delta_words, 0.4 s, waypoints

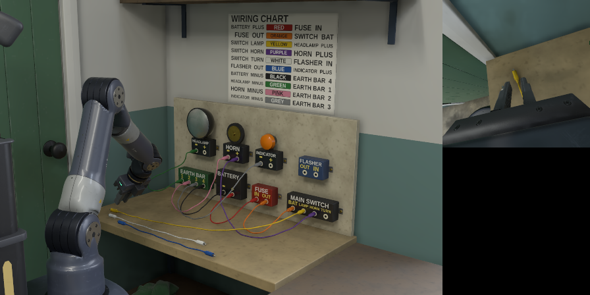R -336 599 1872, -49 76 42, 66 0 75, 22. Base. Camera 1432, 0 22 98, 100 0 0

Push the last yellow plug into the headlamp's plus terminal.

R left 24 down 38 away 19 ccw 5
